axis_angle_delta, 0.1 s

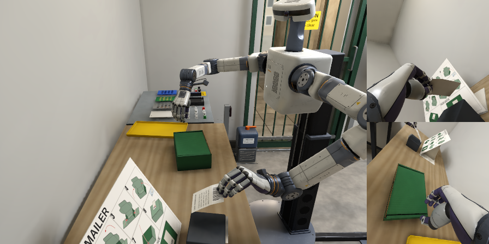R 551 -62 1011, 0 0 -100, 46 89 0, 34, tips 15 22 125, 21 71 126, 4 71 126, -13 72 122, -28 74 109. L 497 520 1017, 90 23 -36, -39 9 -92, 0, tips 15 -43 124, 21 -54 125, 4 -53 125, -13 -48 122, -27 -51 110. Base. Camera 660 1113 1528, -8 -91 -42, -99 10 -3

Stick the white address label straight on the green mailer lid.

right position: 0.0 0.0 0.0; gripper: 3.4; thumb: 0.0 0.0 0.0; index: 0.0 0.0 0.0; middle: 0.0 0.0 0.0; ring: 0.0 0.0 0.0; little: 0.0 0.0 0.0
left position: 1.7 -5.0 0.5; rotation: 0.08 -0.15 0.99 1.3; thumb: 0.1 -1.2 -0.4; index: 0.0 0.7 -0.3; middle: 0.0 0.5 -0.2; ring: 0.0 0.0 0.0; little: 0.0 0.0 0.0
base: 0.0 0.0 0.0
